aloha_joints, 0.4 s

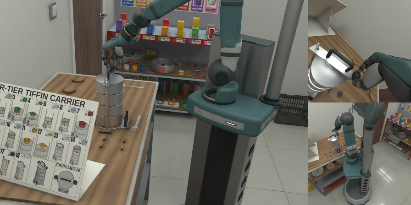R joints 68 -3 127 18 -7, 237 -410 1149, -7 -4 -100, 47 -88 1, 10, tips 14 30 124, 16 65 125, 6 44 69. Torso joints 701. Base. Camera 1176 459 1620, -74 -51 -45, -59 80 6
[1.186, -0.057, 2.225, 0.316, -0.129, 0.10, 0.014, 0.030, 0.124, 0.016, 0.065, 0.125, 0.006, 0.044, 0.069, 0.701, 0.000, 0.000, 0.000]

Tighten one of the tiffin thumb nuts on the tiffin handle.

[1.238, -0.112, 2.357, 0.147, 0.603, 0.00, 0.017, 0.045, 0.119, 0.017, 0.052, 0.121, 0.006, 0.044, 0.066, 0.701, 0.000, 0.000, 0.000]
